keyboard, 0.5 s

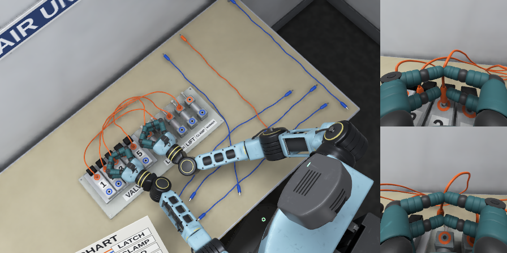R -236 1589 555, -74 -1 67, 67 1 74, 0, tips 19 -5 109, 19 7 110, -19 6 106, -19 -6 106. L -354 1607 452, -83 3 56, 56 4 83, 0, tips 19 6 108, 19 -6 108, -19 -11 109, -19 11 107. Base. Camera 1703, -4 94 33, 100 4 0

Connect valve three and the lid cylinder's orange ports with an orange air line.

L> f4
